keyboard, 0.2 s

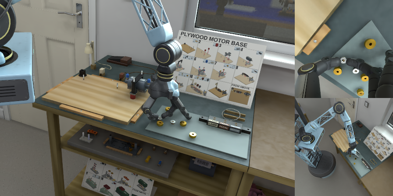R 102 605 954, 0 100 0, 93 0 37, 13, tips 0 -20 158, 30 119 161, 0 16 160, -30 116 165. Base. Camera 615, 4 48 88, 100 -8 0

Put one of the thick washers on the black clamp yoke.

> r5 x13 thumb 0 1 -1 index 0 -5 4 middle 0 -1 -1 ring 0 -3 2
